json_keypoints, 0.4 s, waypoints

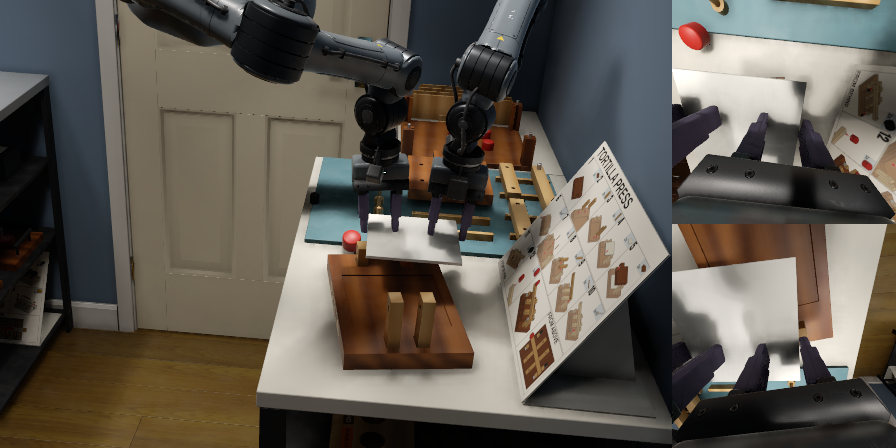R 331 81 112, 4 5 -100, -66 -75 -7, 44. L 419 161 111, -6 -4 -100, 79 61 -7, 44. Base. Camera 1209 -895 759, -64 63 -45, 68 73 5
{"right": {"points": [325.6, 74.5, 231.6, 351.4, 104.5, 113.9, 309.7, 56.7, 109.7]}, "left": {"points": [426.0, 166.4, 230.9, 444.4, 181.2, 108.9, 393.8, 141.6, 113.5]}, "base": [0.0, 0.0, 0.000]}

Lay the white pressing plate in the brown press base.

{"right": {"points": [326.9, 77.2, 233.2, 353.4, 108.0, 116.2, 313.3, 62.0, 111.0]}, "left": {"points": [422.6, 165.2, 230.8, 438.6, 177.8, 108.5, 389.3, 140.1, 114.0]}, "base": [10.4, -28.6, 0.000]}
